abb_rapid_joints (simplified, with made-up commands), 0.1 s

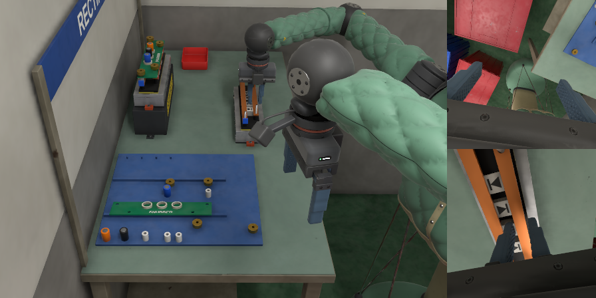R joints 119 96 -109 133 -86 99 -41, 475 -514 85, 1 0 -100, -98 19 -1, 21. L joints 135 50 -104 114 -56 97 -117, 606 208 368, 0 0 -100, 0 -100 0, 110. Torso joints 506. Base. Camera 853 729 876, -17 -77 -61, -98 21 2
T_ROB_R: MoveAbsJ [118.6,96.3,-108.6,133.0,-85.8,98.7,-41.4], v10, fine, tool0;
T_ROB_R: g_MoveTo 21.1;
T_ROB_L: MoveAbsJ [134.7,49.8,-104.4,113.7,-56.3,97.4,-117.5], v10, fine, tool0;
T_ROB_L: g_MoveTo 110.0;
Set_torso [505.8];
Set_base [0.0,0.0,0.0];

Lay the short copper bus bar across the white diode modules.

T_ROB_R: MoveAbsJ [118.7,96.2,-108.3,133.1,-85.5,98.9,-41.3], v20, fine, tool0;
T_ROB_R: g_MoveTo 30.2;
